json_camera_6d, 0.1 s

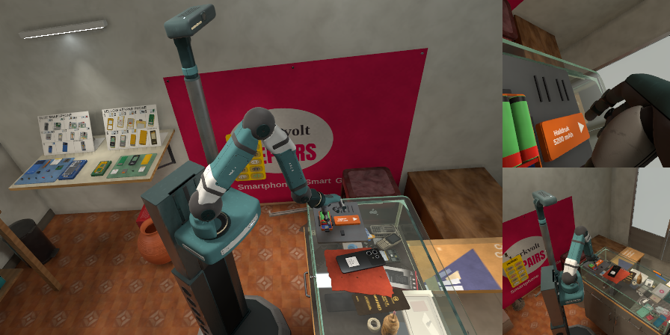R 356 200 1279, 41 81 43, 81 -54 24, 51, tips 15 1 124, 16 90 125, 6 44 74. Base. Camera 2043, -13 -78 -61
{"arm": {"position": [0.356, 0.200, 1.279], "rotation": [-0.426, -0.251, 0.869, 0.808, -0.537, 0.241], "gripper": 0.051, "thumb": [0.015, 0.001, 0.124], "index": [0.016, 0.090, 0.125], "middle": [0.006, 0.044, 0.074]}, "base": [0.000, 0.000, 0.000]}

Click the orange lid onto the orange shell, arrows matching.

{"arm": {"position": [0.375, 0.193, 1.284], "rotation": [-0.513, 0.060, 0.856, 0.658, -0.613, 0.437], "gripper": 0.050, "thumb": [0.015, 0.001, 0.124], "index": [0.015, 0.090, 0.125], "middle": [0.007, 0.044, 0.074]}, "base": [0.000, 0.000, 0.000]}
